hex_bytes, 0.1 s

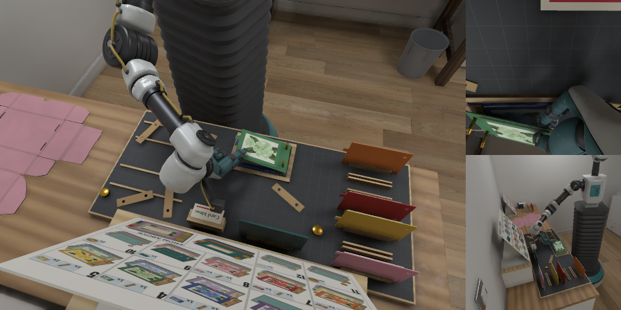R 5 661 419, 75 15 64, -28 95 11, 1, tips 15 37 124, 23 52 126, 6 54 125, -10 43 56, -22 41 51. Base. Camera 725, -2 85 53, 100 3 0

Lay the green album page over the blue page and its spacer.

7FF81B80A76D82A7F9FFF7F37CA80C800819800800819800800800800800800800800800800
